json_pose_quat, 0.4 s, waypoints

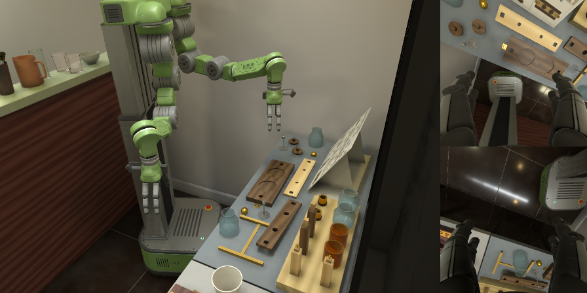R 99 -529 151, 0 0 -100, 0 100 0, 126, tips 18 -74 147, 18 74 147, -18 74 147, -18 -74 147. L 521 -91 231, 0 0 -100, 0 -100 0, 126, tips 18 74 147, 18 -74 147, -18 -74 147, -18 74 147. Base. Camera 455 -1398 878, -12 85 -51, 99 10 -6
{"right": {"position": [0.099, -0.529, 0.151], "rotation": [0.001, 0.000, -1.000, 0.002], "gripper": 0.126, "thumb": [0.018, -0.074, 0.147], "index": [0.018, 0.074, 0.147], "middle": [-0.018, 0.074, 0.147], "ring": [-0.018, -0.074, 0.147]}, "left": {"position": [0.521, -0.091, 0.231], "rotation": [0.002, 1.000, 0.000, -0.001], "gripper": 0.126, "thumb": [0.018, 0.074, 0.147], "index": [0.018, -0.074, 0.147], "middle": [-0.018, -0.074, 0.147], "ring": [-0.018, 0.074, 0.147]}, "base": [0.000, 0.000, 0.000]}

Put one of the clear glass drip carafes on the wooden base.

{"right": {"position": [0.100, -0.533, 0.148], "rotation": [0.000, 0.000, -1.000, 0.000]}, "left": {"position": [0.522, -0.096, 0.230], "rotation": [0.000, 1.000, 0.000, 0.000]}, "base": [0.022, -0.091, -0.037]}
